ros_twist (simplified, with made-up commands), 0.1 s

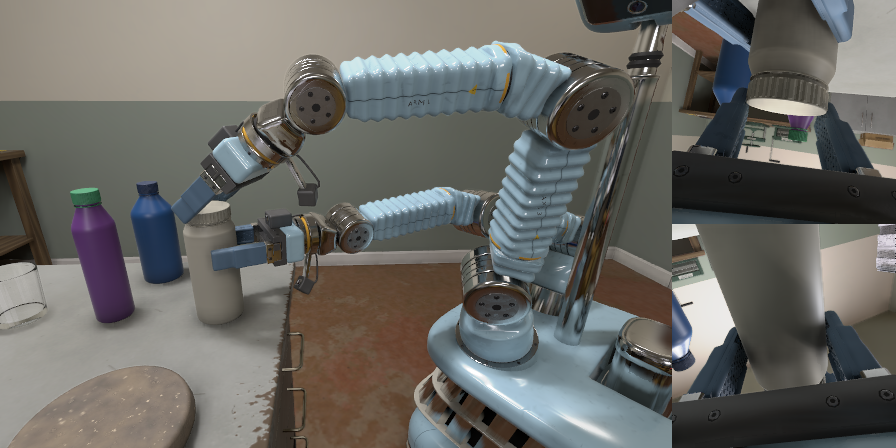R 276 643 111, 21 98 1, -98 21 0, 70. L 283 654 182, 61 47 -64, -61 80 0, 62. Camera -192 785 312, 74 -58 -34, -62 -79 0

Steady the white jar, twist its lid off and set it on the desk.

right_twist: {linear: {x: 0.000, y: 0.000, z: 0.000}, angular: {x: 0.00, y: 0.00, z: 0.00}}
right_gripper: {position: 0.061}
left_twist: {linear: {x: -0.001, y: -0.001, z: 0.000}, angular: {x: 0.00, y: 0.00, z: 0.74}}
left_gripper: {position: 0.052}
